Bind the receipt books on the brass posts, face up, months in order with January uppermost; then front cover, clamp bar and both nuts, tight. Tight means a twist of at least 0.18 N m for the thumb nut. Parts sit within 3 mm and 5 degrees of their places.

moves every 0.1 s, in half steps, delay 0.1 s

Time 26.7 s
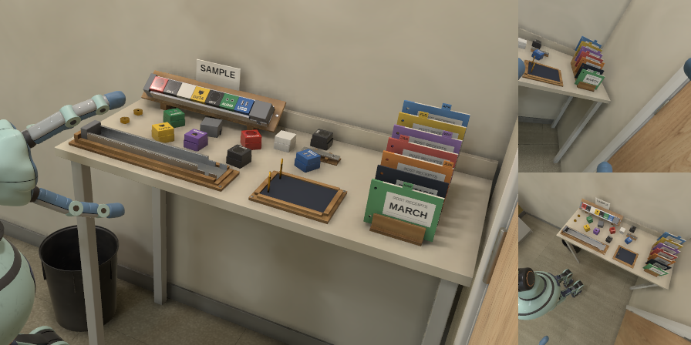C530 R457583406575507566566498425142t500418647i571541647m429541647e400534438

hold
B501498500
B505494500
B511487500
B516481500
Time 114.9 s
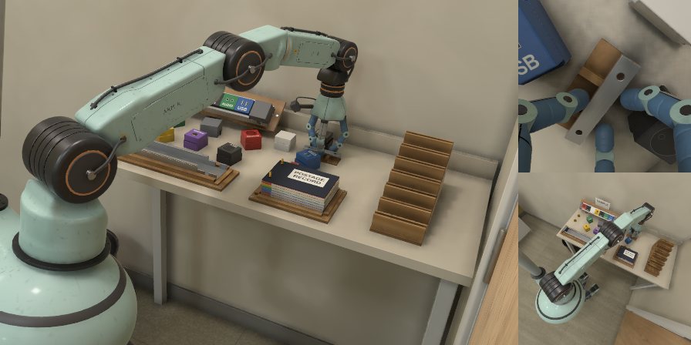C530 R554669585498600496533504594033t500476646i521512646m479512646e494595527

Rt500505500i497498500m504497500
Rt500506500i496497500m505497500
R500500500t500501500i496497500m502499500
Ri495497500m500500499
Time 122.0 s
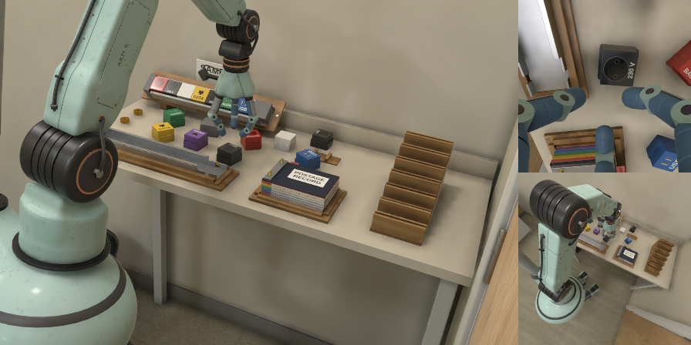C530 R493649565500600500583500556038t500473647i523513646m477513646e457539501

R407502590500390500500
R410500589500390500500
R410500587501392502500
R410500587501394502500
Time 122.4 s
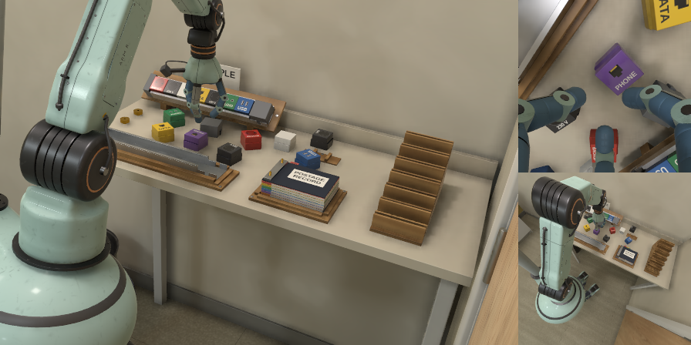C530 R473649584501600500515500599038t500473647i523513646m477513646e453543511

R409500590501394502500
R410502587500398500500
R408502588500402500500
R408500588501408502500
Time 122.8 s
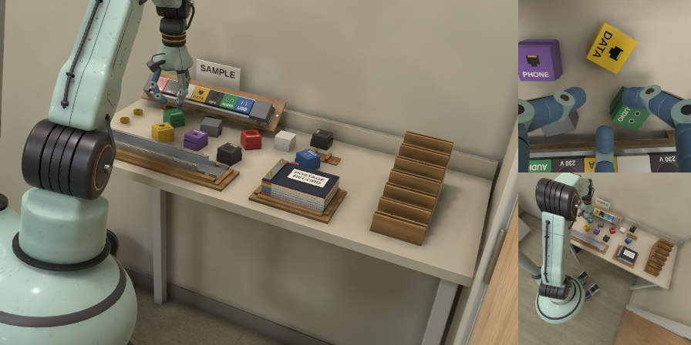C530 R453649604501600499440501580038t500473647i523513646m477513646e447551523

R412502586503416501500
R418508580503424501500
R427518570502434499500
R445534553502450499500
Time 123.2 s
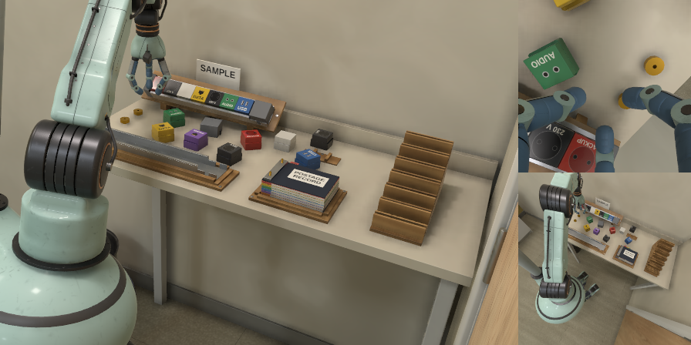C530 R435650622500600499405500531038t500473647i523513646m477513646e438563537

R461546539501464502500
R474544524501480502500
R488532513502494499500
R494518506
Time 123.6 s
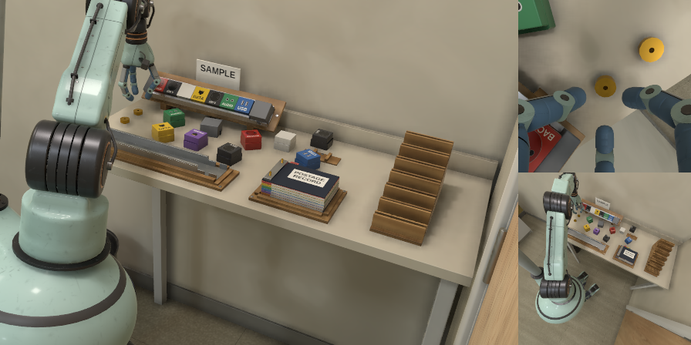C530 R427659629500600499400500509038t500473647i523513646m477513646e433575545

R499508503
R501502502
hold
hold
R501508497t500501500i499500500m501499500
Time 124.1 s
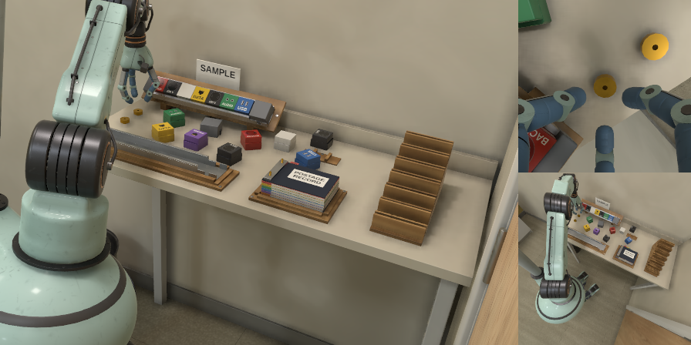C530 R426661630500600500400500509038t500473647i523513646m477513646e432577546

R501518496t500505498i495497498m505497498
R501526496500498500500t500503500i498499500m502499500
R503530497t500503499i496498499m504498499
R501530497t500498501i502501501m498501501
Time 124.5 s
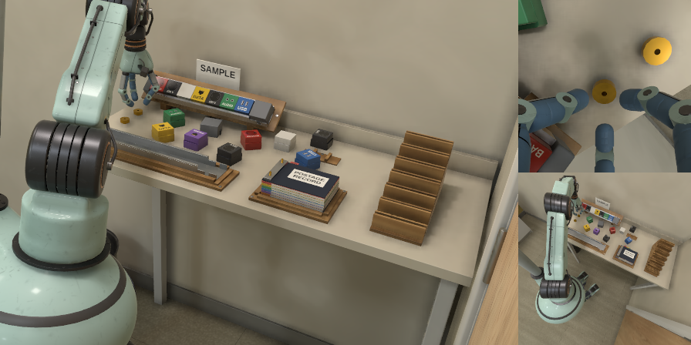C530 R426664629500600500400500508031t500476646i520512645m480512646e432577546

R500526500t500499501i501501501m499501501
R500518500
R500512500
hold
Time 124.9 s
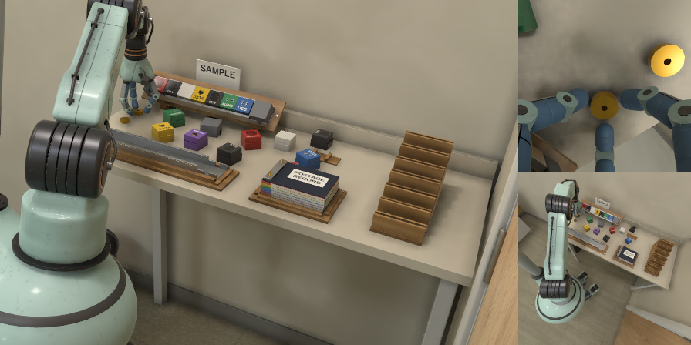C530 R427670629500600500400500508033t500475647i521512646m479512647e433579547

R500502500
Rt500506500i496497500m504497500
hold
Rt500506500i496497500m505497500
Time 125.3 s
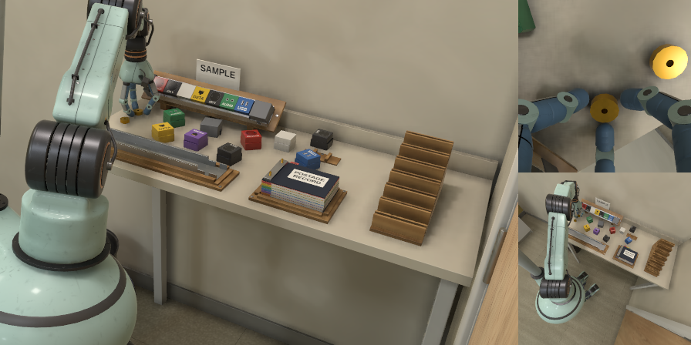C530 R427670629500600500400500508031t500477647i520512647m480512647e433579548

Rt500506500i496498500m505497500
Rt500501500i498499500m505497500
Rt500502499m502499499
Rt500506497i493495496m506496496
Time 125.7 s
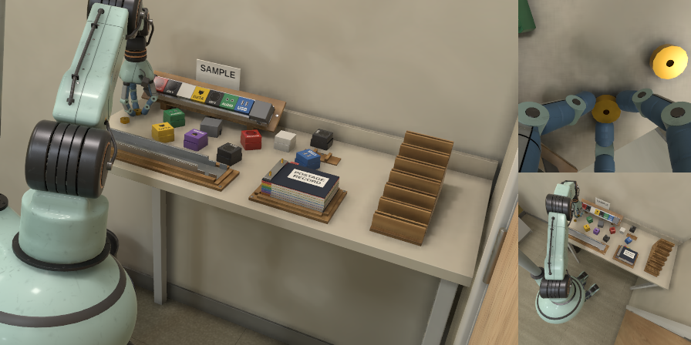C530 R427670629500600500400500508022t500482648i517510647m484509647e433579548

Rt500510495i489493494m510495494
Rt500509496
hold
Rm509495496
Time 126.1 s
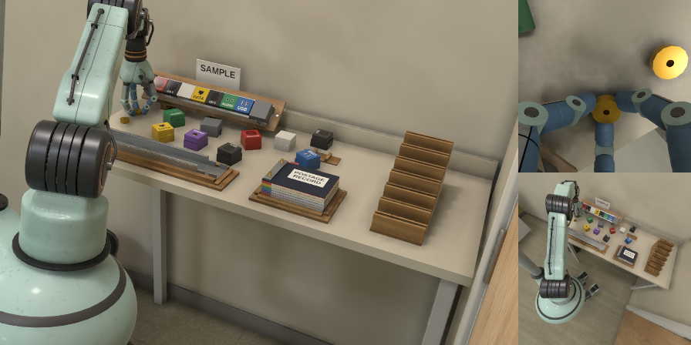C530 R427670629500600500400500508020t500483646i517510647m485508646e433579548

hold
hold
R500482500
R501460497
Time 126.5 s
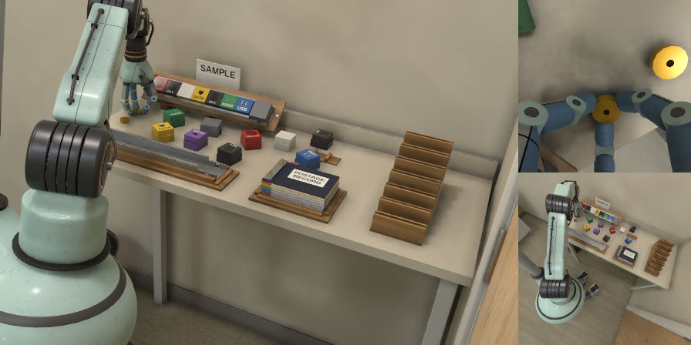C530 R427670629500600500400500508020t500483646i517510646m485508646e433579548

R501438497
R505424496500502500500
R515424488500504500500
R529436475
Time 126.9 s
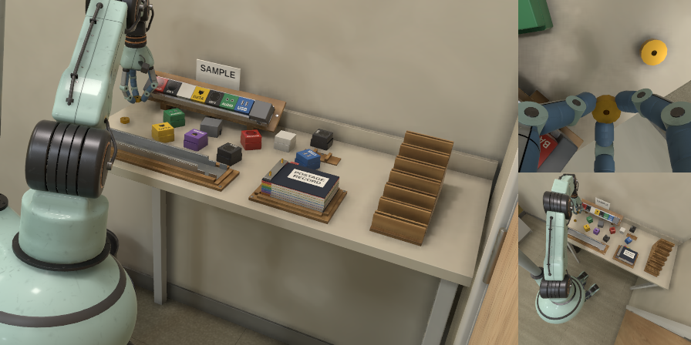C530 R427658629500600500400500508020t500483646i517510646m485508646e433574545

R552458456t500509496i489493494m511495495
R574482438498496501500t500510496i487492493m512494494
R589494426498488501500
R597498419500482500500t500511495i486491492m513493493
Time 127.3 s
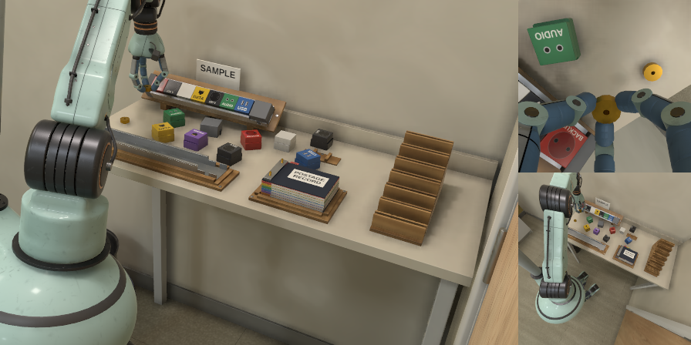C530 R438649620500600500400500509019t500483646i517510646m485508646e439562536

R597500419500480500500
R596500417499478498500
R596500417497476499500i486491493m513494493
R598498417497476499500
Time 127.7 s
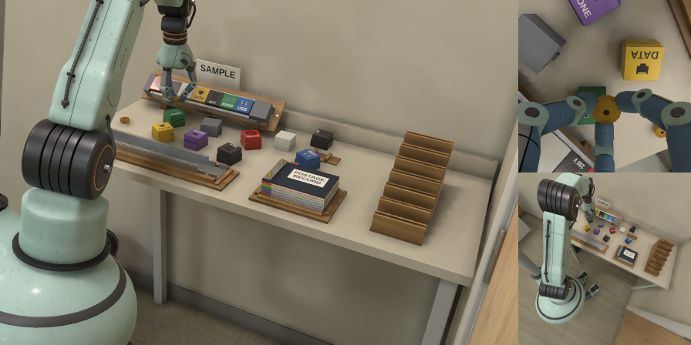C530 R458649602500600501400500494019t500483646i516510646m485508646e448551523

R597498419499476498500
R595500420499476498500
R597500419497478499500
R597500419498480501500
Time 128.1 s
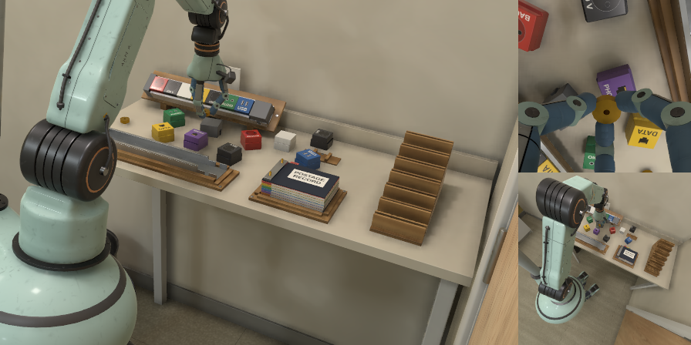C530 R480649584500600501403500476019t500483646i517510646m486508646e455544512

R596500417500482500500
R598498417499484498500
R598500417497486499500
R597500419497490499500
